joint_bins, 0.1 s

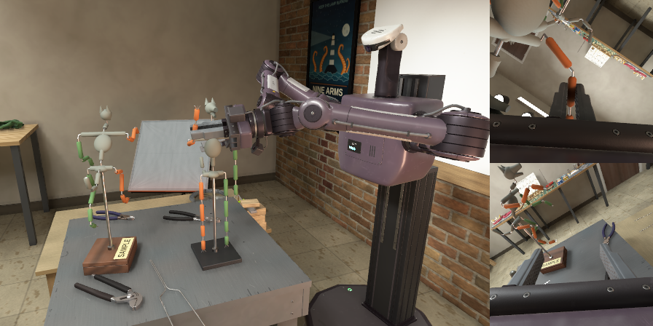R joints 137 45 -133 124 -56 -52 -167, 604 -231 1018, 95 -19 -26, -28 -88 -39, 80. L joints 105 40 -94 93 -19 -30 -46, 738 59 1129, 93 -35 -11, 26 85 -46, 11. Torso joints 582. Base. Camera 1003 791 1281, -45 -85 -28, -88 47 0

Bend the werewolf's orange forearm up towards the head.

128 128 128 128 128 128 128 185 133 125 127 126 119 129 121 60 128 128 128 128
